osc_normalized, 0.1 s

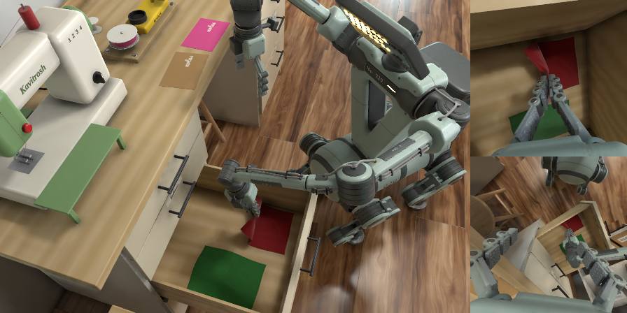R 495 -115 850, 0 0 -100, 0 100 0, 116. L 594 59 465, -23 10 -97, -70 68 24, 3. Camera 843 605 1577, -21 -56 -80, -89 45 -8

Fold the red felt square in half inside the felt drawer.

[0.000, 0.000, 0.000, 0.000, 0.000, 0.000, -1.00, 0.000, 0.000, 0.000, 0.000, 0.000, 0.000, 1.00]
